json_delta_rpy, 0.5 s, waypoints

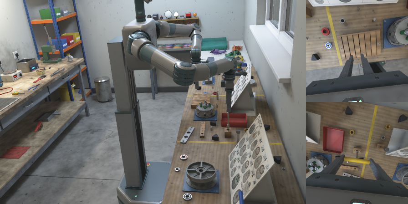R 596 -274 204, -2 1 -100, 1 -100 -1, 99. L 378 242 129, 0 0 -100, 1 -100 0, 29. Base. Camera 543 -1889 953, -22 89 -40, 98 20 -10

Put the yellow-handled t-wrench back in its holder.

{"right": {"position": {"x": -0.9, "y": 0.2, "z": -11.7}, "rotation": {"roll": 0.0, "pitch": 0.1, "yaw": -0.5}, "grip": 0.69}, "left": {"position": {"x": -0.1, "y": 0.1, "z": 0.0}}}
